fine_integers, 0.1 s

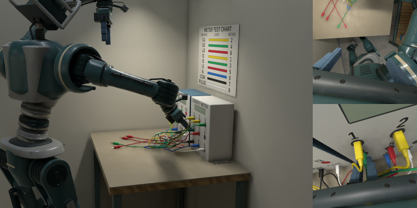R 551 -357 108, 55 -38 -74, -58 -81 -1, 11. L 257 -132 507, -8 -12 -99, -76 -63 14, 110. Base. Camera -771 -1243 520, 76 62 -19, 63 -77 1
55118,-35663,10793,26187,-8518,10085,1078,25700,-13197,50680,27165,-12664,-265,11000,0,0,0

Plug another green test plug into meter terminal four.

54925,-35575,10801,26198,-8540,10009,0,25657,-13173,50686,27165,-12665,-256,11000,0,0,0
